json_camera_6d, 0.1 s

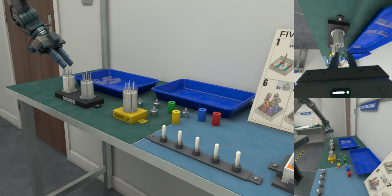R -296 -127 939, 66 75 0, 38 -33 87, 27. Base. Camera 304, 2 -95 -31
{"arm": {"position": [-0.296, -0.127, 0.939], "rotation": [-0.650, 0.573, 0.498, 0.377, -0.326, 0.867], "gripper": 0.027}, "base": [0.000, 0.000, 0.000]}

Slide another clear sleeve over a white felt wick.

{"arm": {"position": [-0.295, -0.137, 0.936], "rotation": [-0.649, 0.573, 0.501, 0.381, -0.325, 0.866], "gripper": 0.027}, "base": [0.000, 0.000, 0.000]}
